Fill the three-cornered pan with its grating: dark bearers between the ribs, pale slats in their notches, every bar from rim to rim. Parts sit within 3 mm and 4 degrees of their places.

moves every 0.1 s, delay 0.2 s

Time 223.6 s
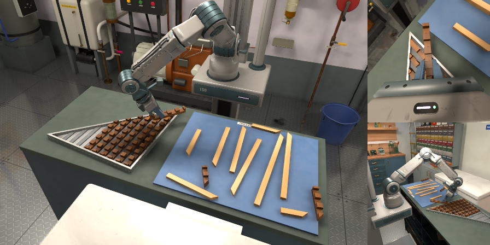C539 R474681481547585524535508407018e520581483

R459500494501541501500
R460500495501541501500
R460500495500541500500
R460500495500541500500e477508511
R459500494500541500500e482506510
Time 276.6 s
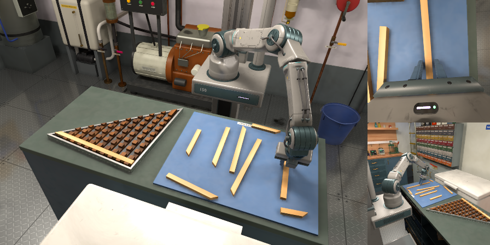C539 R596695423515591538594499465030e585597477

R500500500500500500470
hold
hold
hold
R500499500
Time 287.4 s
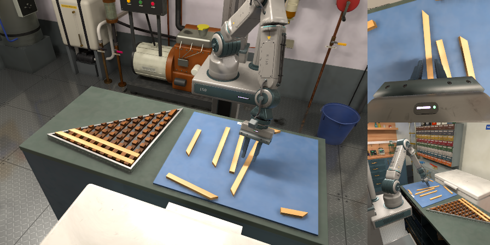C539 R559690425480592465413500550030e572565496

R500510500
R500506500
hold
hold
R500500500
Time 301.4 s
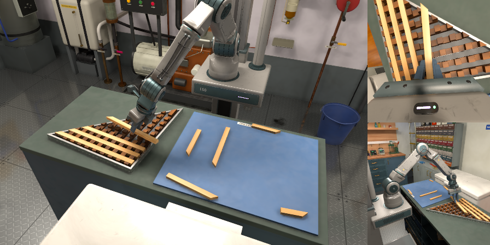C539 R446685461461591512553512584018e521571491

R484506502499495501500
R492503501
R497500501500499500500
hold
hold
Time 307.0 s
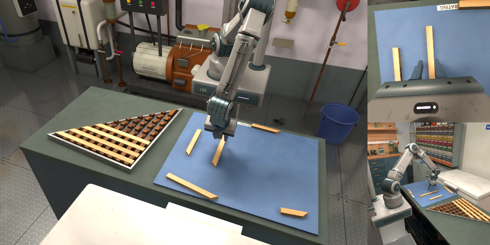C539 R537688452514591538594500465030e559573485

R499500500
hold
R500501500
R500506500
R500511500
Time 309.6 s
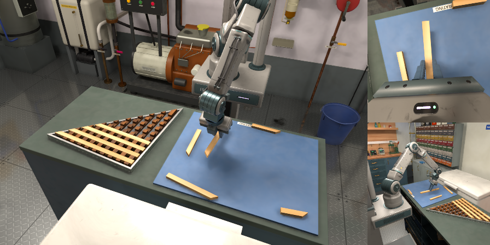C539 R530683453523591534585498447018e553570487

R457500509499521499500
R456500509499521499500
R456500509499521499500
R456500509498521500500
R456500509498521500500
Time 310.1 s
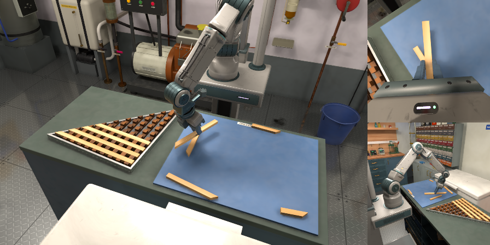C539 R511683457535591523563495423018e542570487

R456500509498521499500e472507500
R456500508499521499500
R457500508499521500500
R457500509498521500500
R456500509498521500500
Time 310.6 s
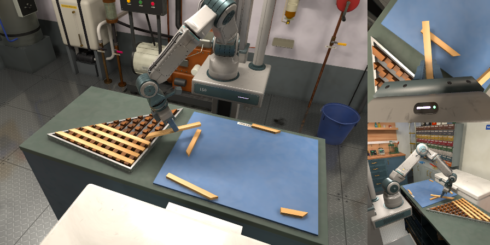C539 R487683461541591505528493404018e525574487

R456500508498521500500
R456500509499521500500
R457500509498521500500
R457501509498521500500e476511505
R459503508498521501500
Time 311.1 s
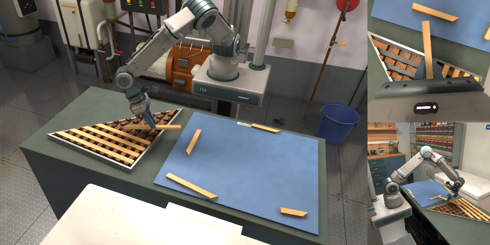C539 R465683466540591487491490401018e510577491

R462504507498521501500
R468505506499518501500
R475506505499515501500
R483506503499510500500
R488506502499506500500
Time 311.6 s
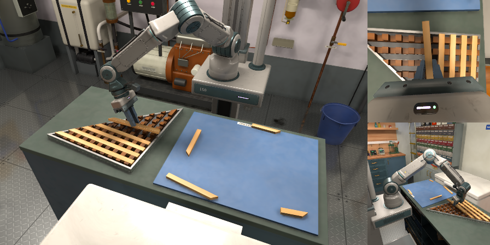C539 R447686469533590473460487409018e500582493

R493503501
R498501500
hold
hold
hold
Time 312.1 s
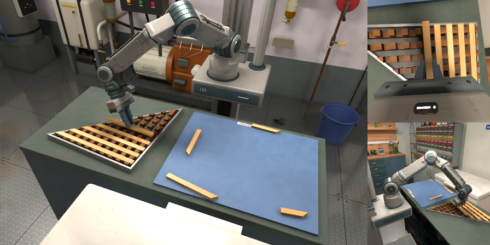C539 R444687470531590470455487412018e498584494

R500503500
R500507500
R500508500
R500506501
R501503502
R502502503501500499500
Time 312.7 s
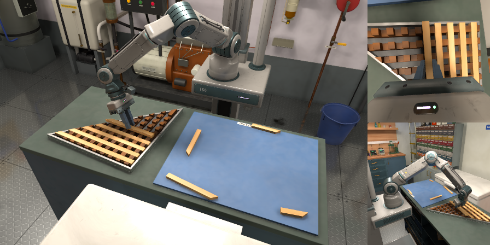C539 R444689470531590470455487412018e497585493

R501503501507500497500
R500505499512500496500
R500506497511500497500
R502504498
R502503499500500499500
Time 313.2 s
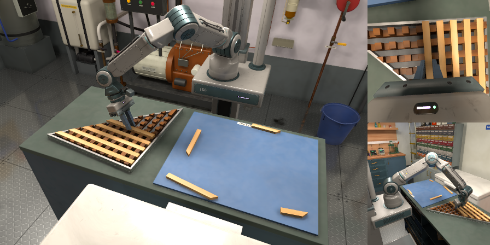C539 R444691470534591478455496411018e497588491

R501504499498500498500
hold
hold
R500501500
hold
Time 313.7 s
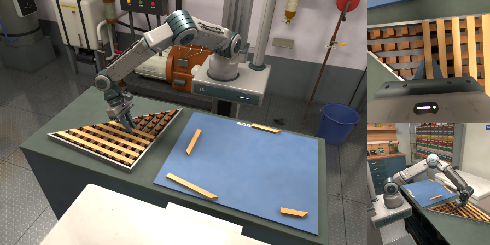C539 R445693470537591481455500411018e496591490

hold
R500501500500500500512
hold
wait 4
R500497500
R500492500
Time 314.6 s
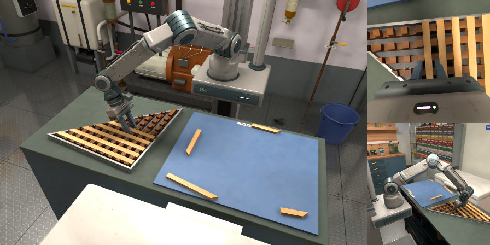C539 R445693470537591481455500411030e496591490

R500486500e507494499
R500481500e507492500
R504481496
R508483490
R516489481500501500500
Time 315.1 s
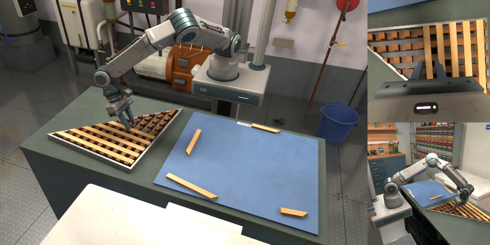C539 R445686469537591481455500411030e499588491

R523493473
R529496465500501500500
R533498460500501500500
R536500457500502500500
R536500456e528500486
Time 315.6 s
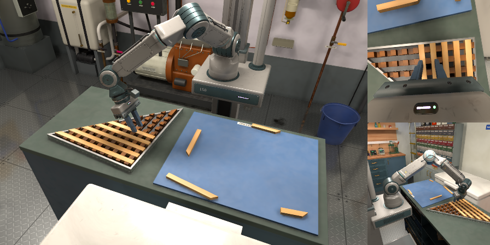C539 R455683457537591480454500411030e506584488

R536500455500501500500
R536500455500501500500
R537500456500502500500
R537500456
R537501455500501500500
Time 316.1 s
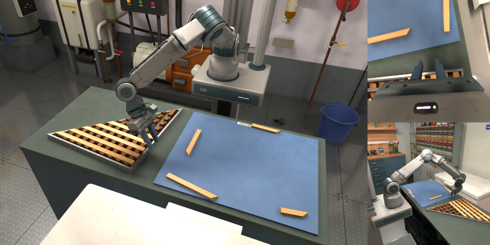C539 R473683435536591480451500413030e519584482

R536502455500501500500e522510488
R535503457500502500500e521513487
R533504460
R529507465
R524509471499501500500
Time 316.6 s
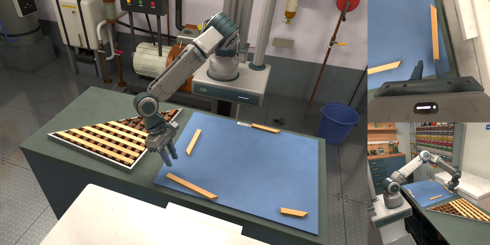C539 R491684413536591480449501414030e530588476

R517511479
R512510485
R507507491
R504503496
hold
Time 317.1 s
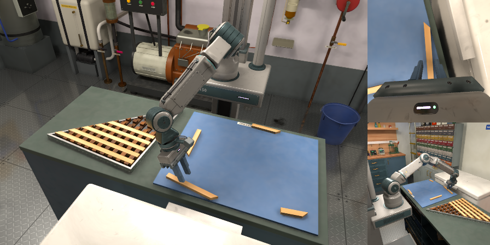C539 R501689401536591479448500415030e534595471

hold
R499500500
R499501500
R499505500
R499510500
R499514500
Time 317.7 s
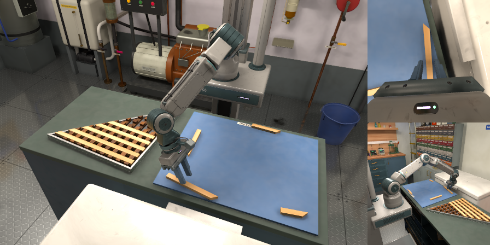C539 R502690401536591478448500415030e534596471

R500514500
R500510500
R500505500500500500470
R500502500
hold
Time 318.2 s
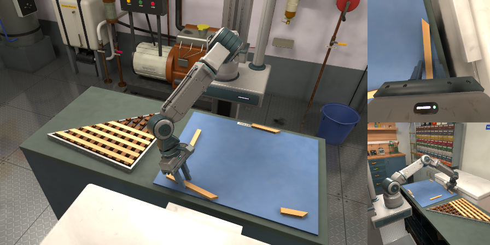C539 R501695401536591478448500415019e533599470

hold
R500500500
R500495500
R500488500
R500480500
R500477501500499500500e505490503
R498478504501494500500
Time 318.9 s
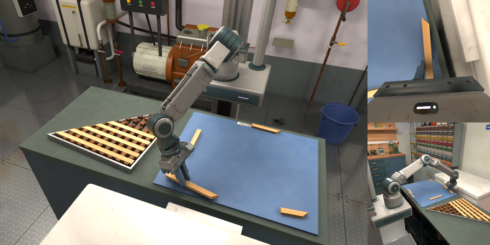C539 R501692401535591478448500415018e533598471

R496484507501487500500
R491490512501480499500
R489494516501475499500
R487497520501472499500
R487499522502471500500
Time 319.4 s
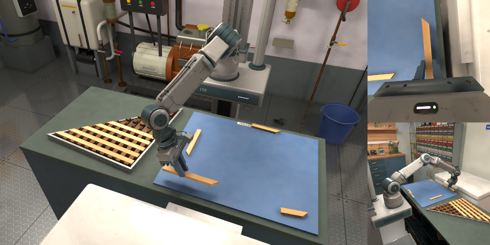C539 R499684405540591489471501404018e530596472

R485500524502472500500
R486500524502472500500
R485500524501472500500
R486500523501472500500e496506499
R485500524502472501500
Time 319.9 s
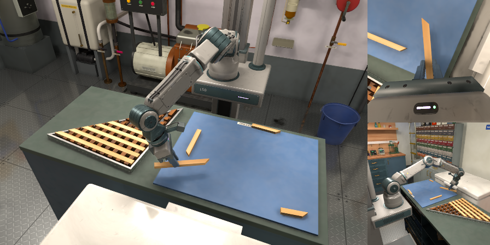C539 R492683415540591509515503401018e524599472

R486500523502472501500
R486499523501472501500
R485499524501472500500
R485499524501471501500
R485500523501471501500
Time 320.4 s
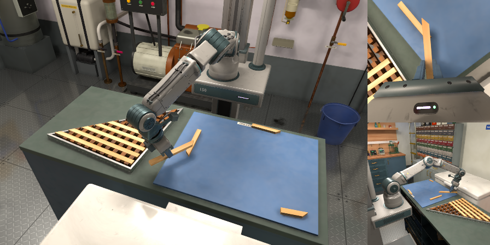C539 R485684427530591528559505420018e523600472

R486500523501472501500
R486499523501472501500e513488502
R486499524501472501500
R486499523501472501500
R485499524501472502500
